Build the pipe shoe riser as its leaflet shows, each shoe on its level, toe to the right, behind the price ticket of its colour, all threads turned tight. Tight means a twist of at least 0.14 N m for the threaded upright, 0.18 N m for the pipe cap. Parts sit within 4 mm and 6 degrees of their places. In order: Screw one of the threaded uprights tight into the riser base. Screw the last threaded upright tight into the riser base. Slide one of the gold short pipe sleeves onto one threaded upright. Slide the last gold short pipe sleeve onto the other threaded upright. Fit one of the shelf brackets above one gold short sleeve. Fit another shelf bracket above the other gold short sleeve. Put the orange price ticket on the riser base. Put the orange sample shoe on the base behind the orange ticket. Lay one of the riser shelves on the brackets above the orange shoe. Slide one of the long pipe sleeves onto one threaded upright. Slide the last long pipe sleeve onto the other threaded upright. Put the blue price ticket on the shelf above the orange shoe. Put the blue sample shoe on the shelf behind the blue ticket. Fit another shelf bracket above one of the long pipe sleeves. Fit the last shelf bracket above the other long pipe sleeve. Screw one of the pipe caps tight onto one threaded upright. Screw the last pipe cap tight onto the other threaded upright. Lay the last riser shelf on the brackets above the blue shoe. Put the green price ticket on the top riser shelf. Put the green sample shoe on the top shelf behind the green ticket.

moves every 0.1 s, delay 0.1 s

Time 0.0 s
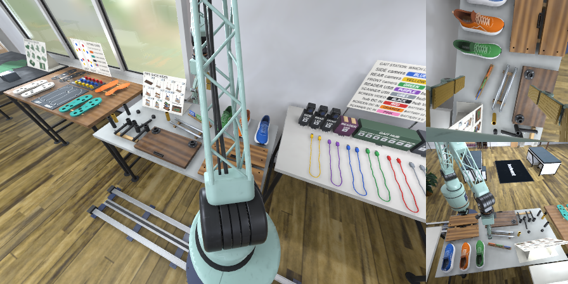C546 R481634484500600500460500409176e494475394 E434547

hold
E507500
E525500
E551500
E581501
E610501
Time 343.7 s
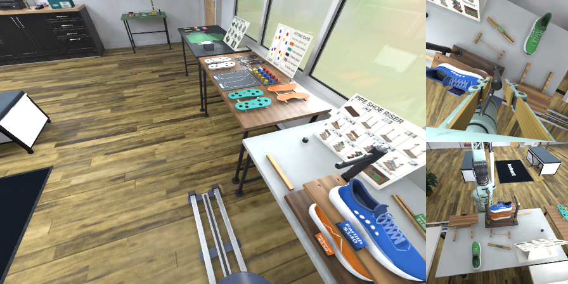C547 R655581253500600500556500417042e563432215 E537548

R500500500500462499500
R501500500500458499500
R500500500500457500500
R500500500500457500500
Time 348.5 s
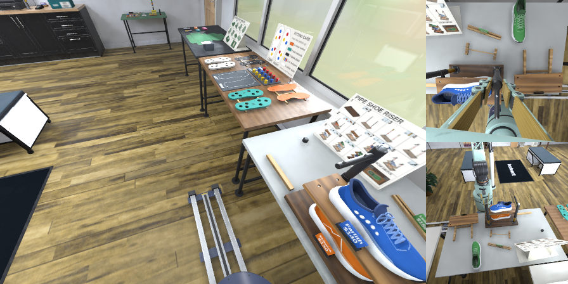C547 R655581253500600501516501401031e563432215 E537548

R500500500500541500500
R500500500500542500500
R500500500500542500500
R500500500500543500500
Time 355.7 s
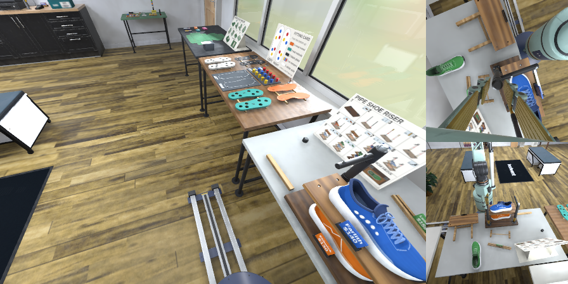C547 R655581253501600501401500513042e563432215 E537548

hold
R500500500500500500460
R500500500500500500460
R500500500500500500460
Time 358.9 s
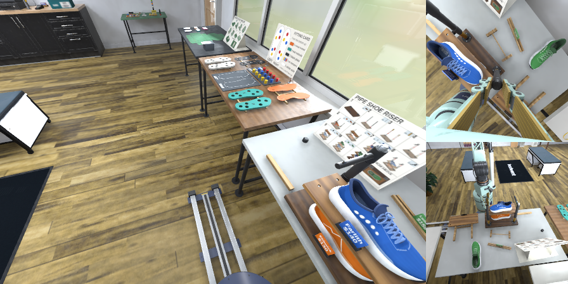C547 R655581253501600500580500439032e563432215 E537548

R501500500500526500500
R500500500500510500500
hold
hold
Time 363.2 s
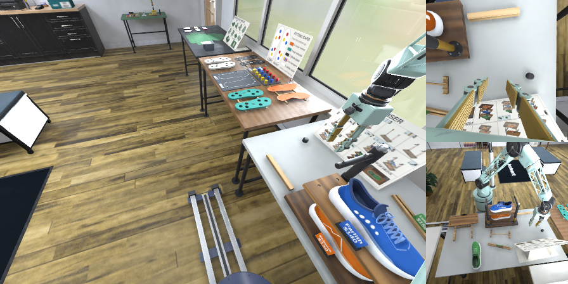C547 R650640383500600499487501599057e606477307 E537548

R492524553502471500500
R492523551503472499500
R493521547503474499500
R494517539503478500500
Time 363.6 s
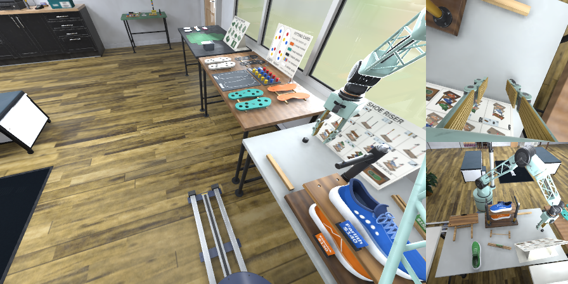C547 R647649404499600498448501586057e606492323 E537548

R496514529502484500500
R498509519503490500500
R498506512503494499500
R499503505502497499500
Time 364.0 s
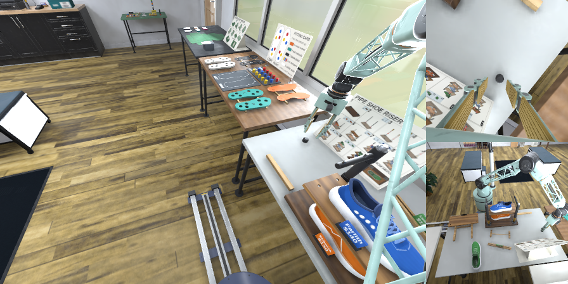C547 R645654417499600499429501570057e605501331 E537548

R499501502
hold
hold
hold
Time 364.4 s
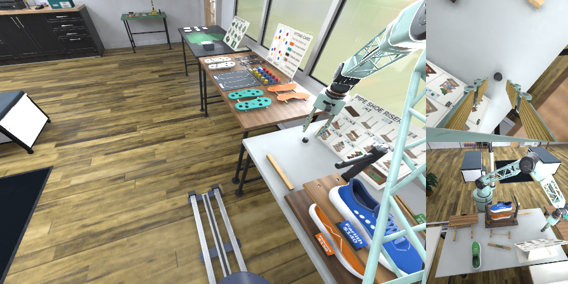C547 R644655419500600500427500568057e605502331 E537548

hold
hold
R498508498
R496516497500499501500
R495524497
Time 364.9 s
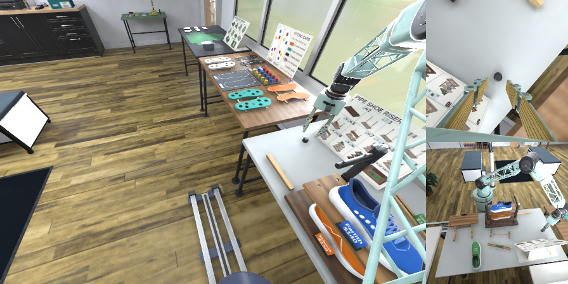C547 R644656419500600500427500568057e605502332 E537548

R496524498
R497521499
R499518499
R500512500
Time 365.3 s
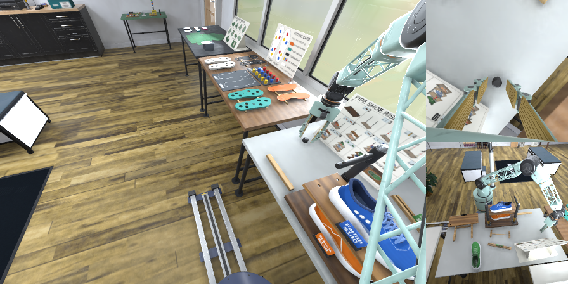C547 R642666418499600500426500568057e605506334 E537548

R501508500
hold
R500501500
R499500500500500500460
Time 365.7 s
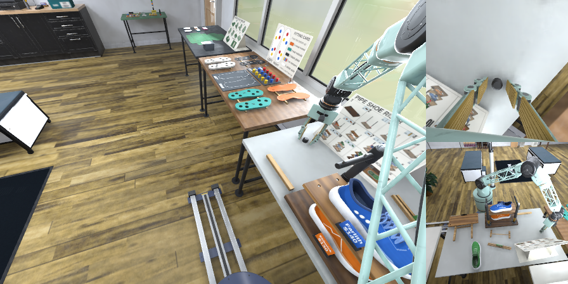C547 R643670418499600500426499568057e606508335 E537548

R500500500500500500460
R500500500500500500460
R500500500500500500460
R500500500500500500460
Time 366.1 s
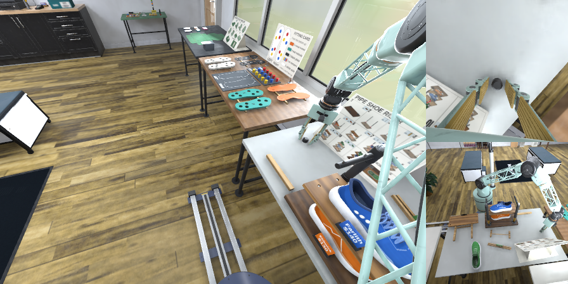C547 R643670418499600500426499568044e606508335 E537548

R500500500500500500467
hold
hold
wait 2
R500489500
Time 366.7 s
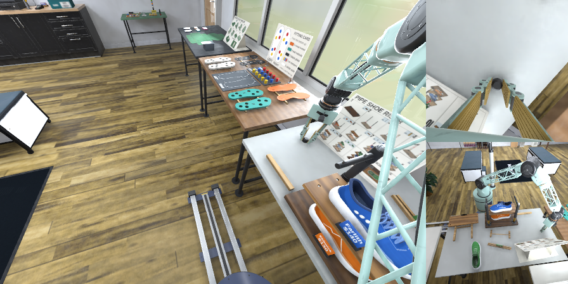C547 R642670418499600500426499568032e606508335 E537548

R500476498500499500500
R499464491500494500500
R497461483500487500500
R495458473500480500500
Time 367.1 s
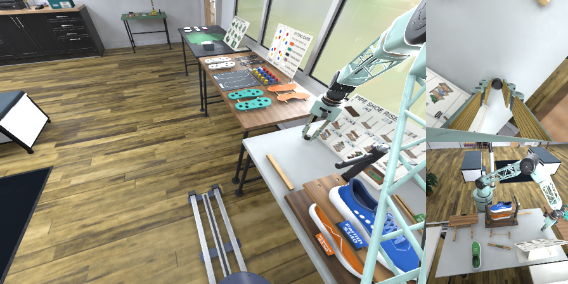C547 R642661416500600501424499565032e605502332 E537548

R493457464499475500500
R493458461498472501500
R493458461497472501500
R493458461497472501500
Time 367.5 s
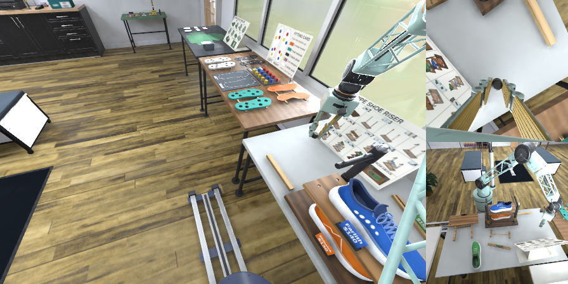C547 R640644403501600503406500535032e601484318 E537548

R492458461497472500500
R493457462498471500500
R493457464498471501500
R493457464497471501500
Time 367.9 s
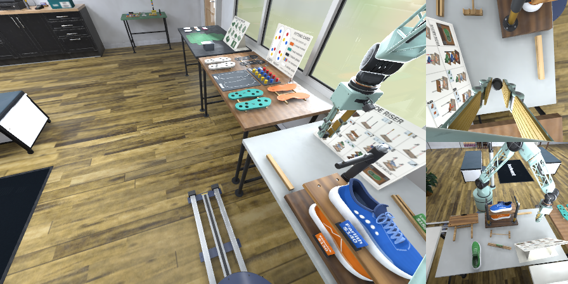C547 R637626386501600503400501495032e595468301 E537548

R492457464497471501500
R492457463497472500500
R493458462498472500500
R493459460498472501500
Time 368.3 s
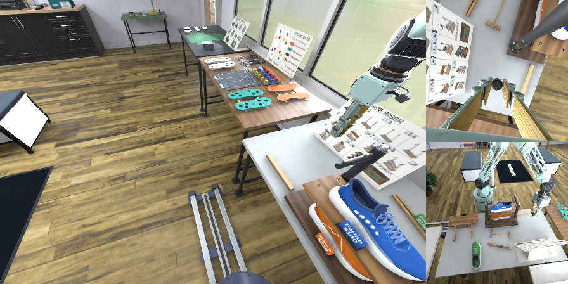C547 R634608371500600502411501454032e588455284 E537548

R493460459498472501500
R493461459498472501500
R493461459497472500500
R494462460497473500500
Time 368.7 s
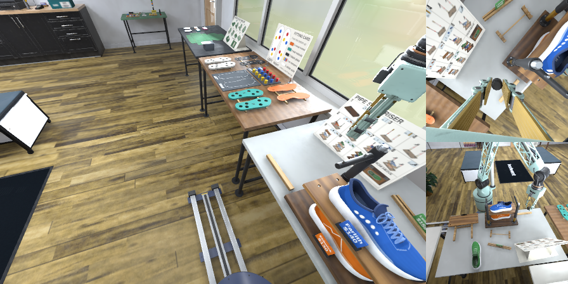C547 R631591354500600503437502422032e581444265 E537548

R494466463497476500500
R496473469497480501500
R497479477498485501500
R499487486498490501500
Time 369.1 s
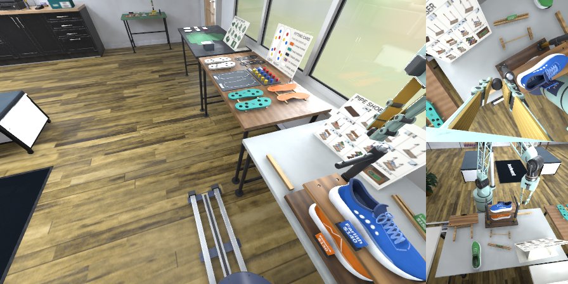C547 R628577339500600502468502405032e573438248 E537548

R499492492498494500500
R500497497
hold
hold
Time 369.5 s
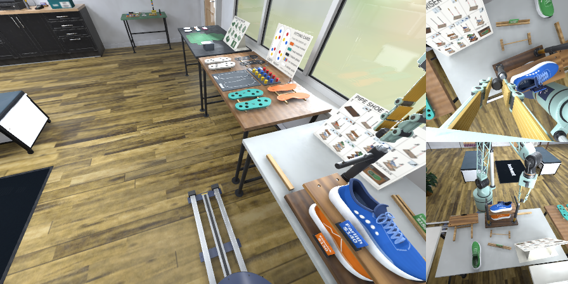C547 R628573334500600501478500402032e571436244 E537548

hold
hold
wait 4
R504502494
R507504488
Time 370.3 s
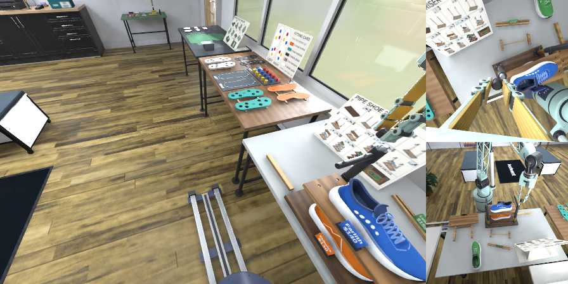C547 R628573334500600500478500402032e571436244 E537548

R508506487
R506508489500500500500
R503509494
R501507498
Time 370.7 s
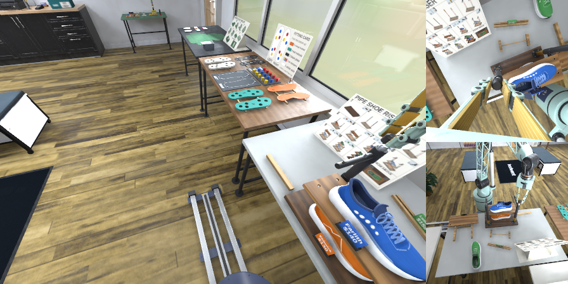C547 R630576330499600501478501402032e572436243 E537548

hold
R500501500
hold
hold
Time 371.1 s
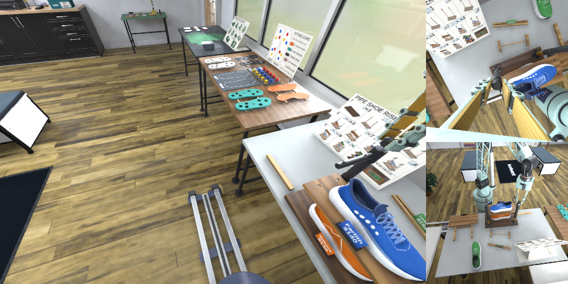C547 R631578329500600500478500402032e573436243 E537548

R500500500
R501501500
R501503500
R500504500
R499504500
R499503500
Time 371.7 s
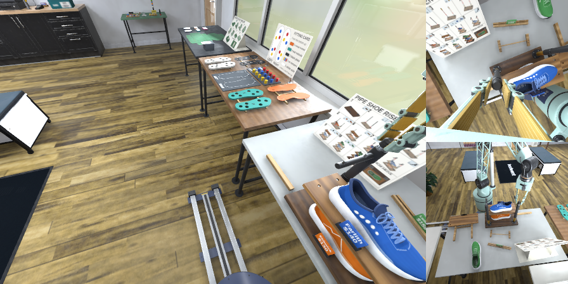C547 R631579329500600500478500402032e573437244 E537548

R500503500
R500504500
R500504500
R500500500
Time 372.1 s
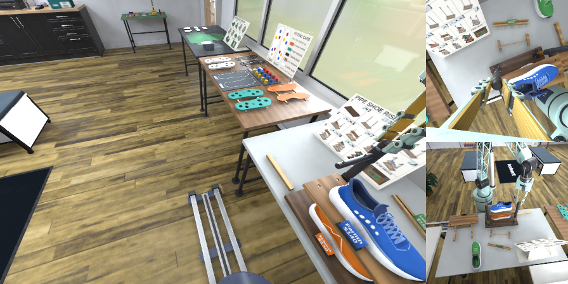C547 R631580329500600500478500402032e573437244 E537548

hold
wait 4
R500500500500517500500
R500500500500535500500
R500500500500542500500
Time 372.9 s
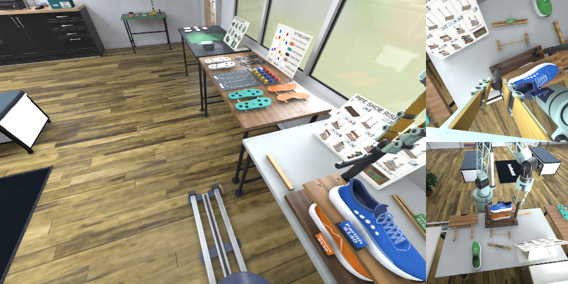C547 R631580329500600500469500405032e573437244 E537548

R500500500500541500500
R500500500500541501500
R500500500500542501500
R500500500500543501500
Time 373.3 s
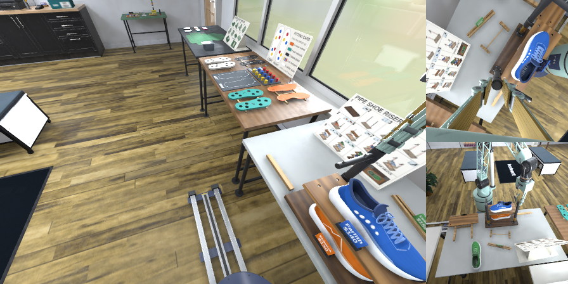C547 R631580329500600500420500440032e573437244 E537548

R500500500499542501500
R500500500499542501500
R500500500499542501500
R500500500500542501500
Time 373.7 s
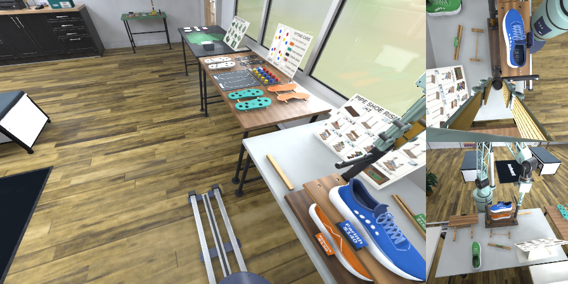C547 R631580329500600500400500499032e573437244 E537548

R500500500500542501500
R500500500500542501500
R500500500500542501500
R500500500500542501500
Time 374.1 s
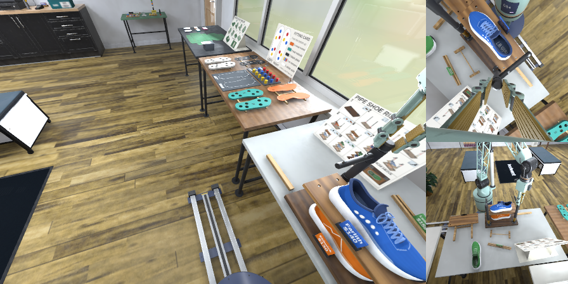C547 R631580329500600500418500557032e573437244 E537548

R500500500500543501500
R500500500500543501500
R500500500500542501500
R500500500500542501500
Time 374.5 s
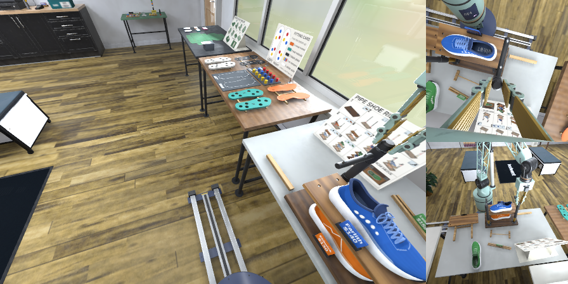C547 R631580329499600500467500595032e573437245 E537548

R500500500500542501500
R500500500500542500500
R500500500500542500500
R500500500499542500500
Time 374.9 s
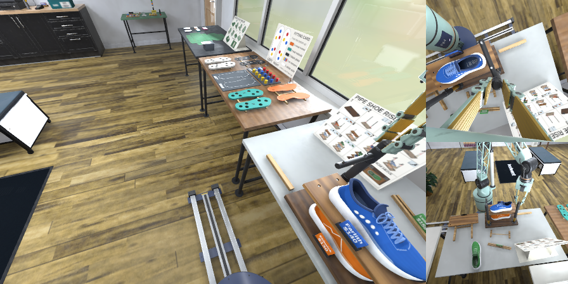C547 R631580329499600501529500596032e574437245 E537548

R500500500499542500500
R500500500499543500500
R500500500499543500500
R500500500499542501500
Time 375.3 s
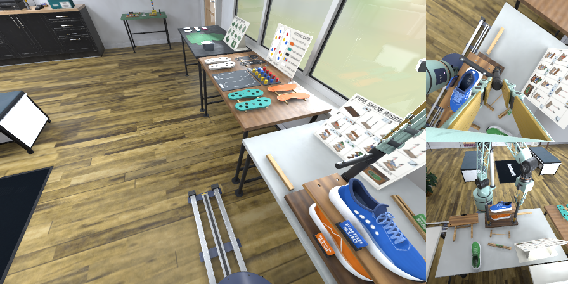C547 R631580329500600501579500561032e573437244 E537548

R500500500499542501500
R500500500499542501500
R500500500499542501500
R500500500500541501500
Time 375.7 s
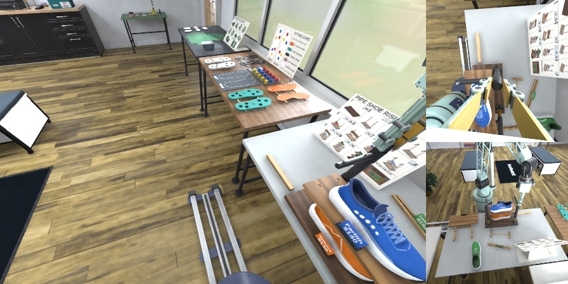C547 R631580329500600500600500503032e573437245 E537548

R500500500500529501500
hold
R500500500500502501500
hold
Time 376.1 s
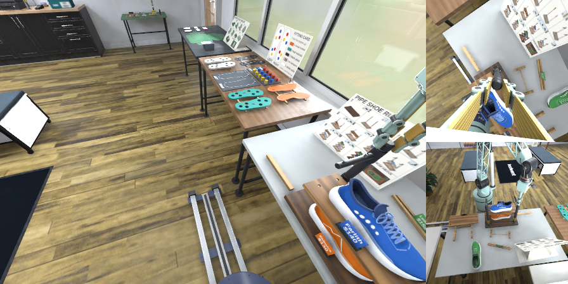C547 R631580329500600500593500463032e574437245 E537548

R500500500500501500511
hold
hold
hold
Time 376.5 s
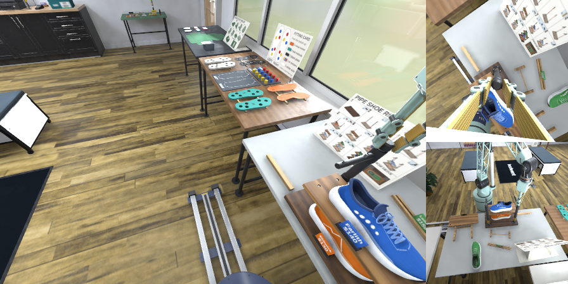C547 R631580329500600500592500462042e573437245 E537548

R500500500500499500500
R500500500501486500500
R500500500501469500500
R500500499500460500500
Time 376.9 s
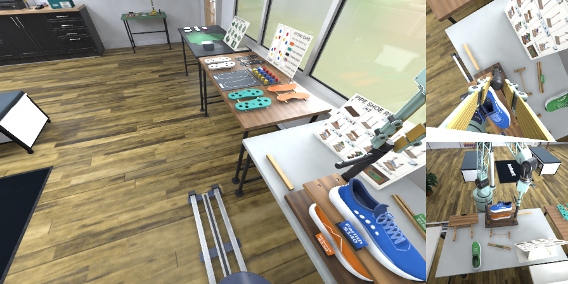C547 R631580329500600500597500475043e573437245 E537548

R500500500500458500500
R500500500500457500500
R500499500500457500500
R500500500500458500500
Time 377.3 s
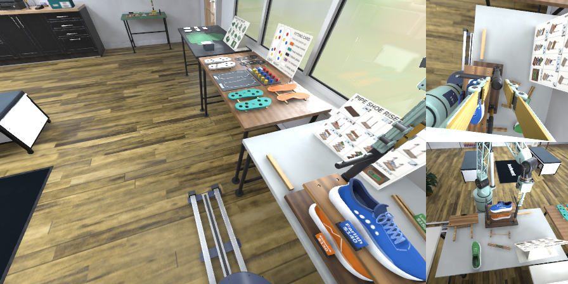C547 R631580329500600500593500537043e573437245 E537548

R500500500500458500500
R500500500500458500500
R500500500500458500500
R500500500500458500500
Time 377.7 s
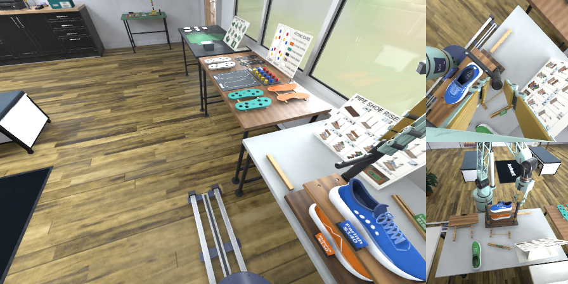C547 R631580329499600500554500584043e573437245 E537548

R500500500500458500500
R500500500500458500500
R500500500501458500500
R500500500501458500500
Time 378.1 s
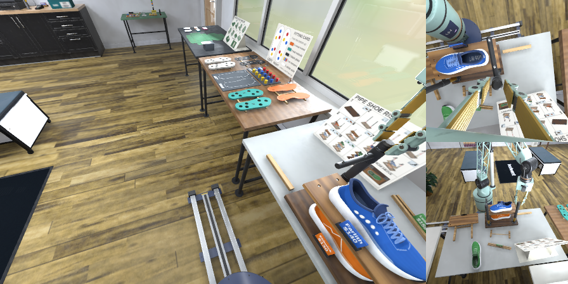C547 R631580329499600500495500600043e573437245 E537548

R500500500500458500500
R500500500500458500500
R500500500500458500500
R500500500500458500500
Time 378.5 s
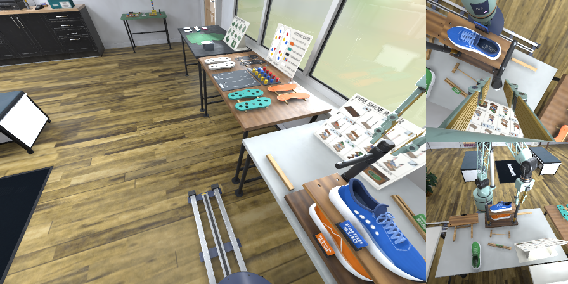C547 R631580329499600500437499578043e574437245 E537548

R500500500500458500500
R500500500500458500500
R500500500501458500500
R500501500501458500500
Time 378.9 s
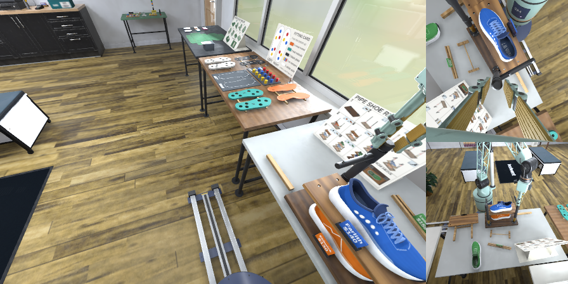C547 R631580329499600500404499527043e574437245 E537548

R500500499500458499500
R500500500500458499500
R500500501500458500500
R501500500500458500500
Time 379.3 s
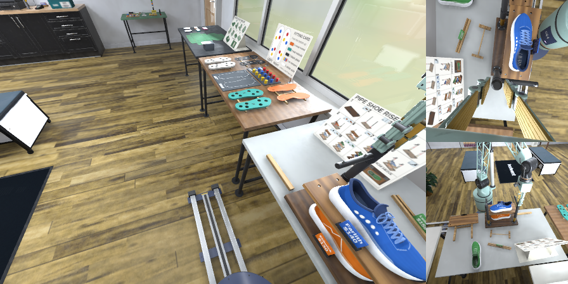C547 R631580329500600500406500465043e573437245 E537548

R500500500500458500500
R500500500501458500500
R500500500501458500500
R500500499500458500500
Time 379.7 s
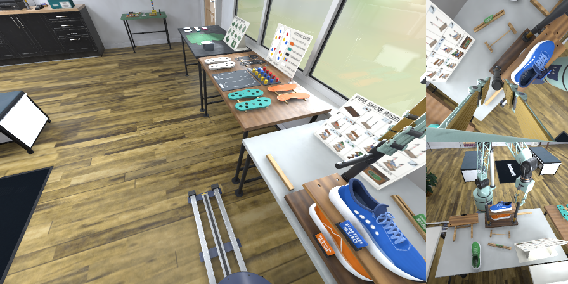C547 R631581329499600500444500417043e574437245 E537548

R500500500500458500500
R500500501500458500500
R500500500500458500500
R500500500500458500500
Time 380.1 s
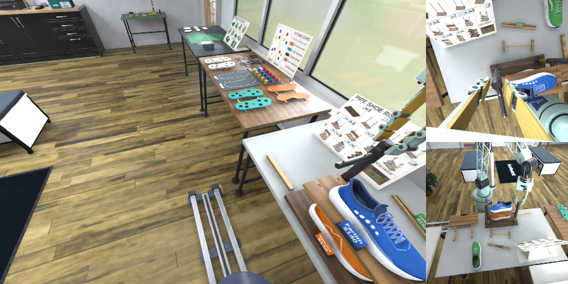C547 R631580329499600500503500400043e574437245 E537548

R500500500501458500500
R500500500501458500500
R500500499500464500500
R500500500500480500500
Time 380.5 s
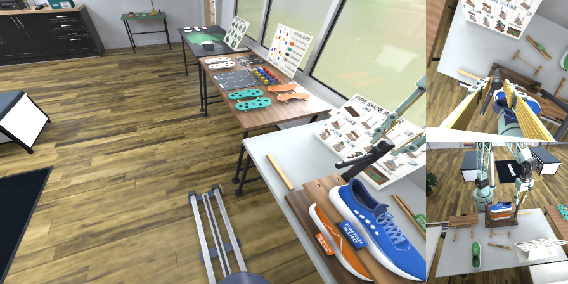C547 R631580329499600500561501420043e574437245 E537548

hold
hold
R500500500500501500460
R500500500500501500460
